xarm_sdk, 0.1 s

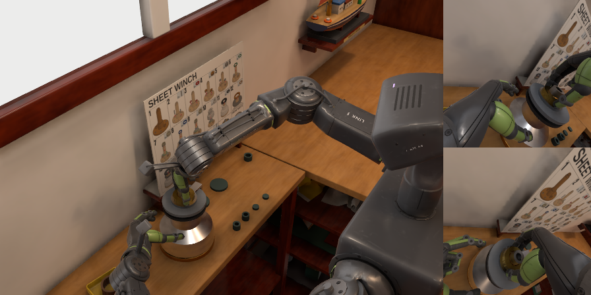R 539 26 175, 0 -1 -100, 78 -62 1, 46, tips 15 13 124, 25 73 126, 6 74 126, -10 43 56, -22 42 51. L 545 94 107, -11 -90 -42, -99 12 2, 88, tips 15 4 124, 24 -98 125, 6 -99 125, -10 -40 66, -22 -39 59. Base. Camera -53 669 979, 47 -64 -61, -81 -59 0
right.set_servo_cartesian([539.2, 25.7, 175.1, 179.6, 0.7, 51.6])
right.set_gripper_position(405)
right.move_thumb(14.6, 13.0, 124.3)
right.move_index(24.6, 73.3, 125.8)
right.move_middle(6.0, 74.1, 125.6)
right.move_ring(-10.1, 42.5, 55.9)
right.move_little(-21.8, 41.6, 51.2)
left.set_servo_cartesian([545.0, 94.1, 106.8, 177.5, -65.0, -94.5])
left.set_gripper_position(778)
left.move_thumb(15.3, 4.5, 124.2)
left.move_index(23.9, -98.0, 125.1)
left.move_middle(6.4, -98.7, 125.3)
left.move_ring(-9.8, -39.9, 65.8)
left.move_little(-21.6, -38.8, 59.4)
base.move(0.0, 0.0, 0.0)

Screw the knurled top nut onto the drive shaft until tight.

right.set_servo_cartesian([538.6, 25.8, 175.4, 179.1, 0.9, 48.6])
right.set_gripper_position(274)
right.move_thumb(19.9, 42.9, 118.2)
right.move_index(22.3, 57.8, 122.3)
right.move_middle(5.5, 58.3, 119.8)
right.move_ring(-10.6, 42.1, 56.2)
right.move_little(-21.1, 40.7, 52.0)
left.set_servo_cartesian([545.0, 94.2, 106.7, 177.5, -65.0, -94.4])
left.set_gripper_position(780)
left.move_thumb(14.8, 5.0, 124.2)
left.move_index(24.0, -98.8, 125.2)
left.move_middle(6.4, -99.2, 125.3)
left.move_ring(-9.9, -39.9, 65.7)
left.move_little(-21.1, -39.3, 59.2)
base.move(-0.1, 0.0, 0.0)
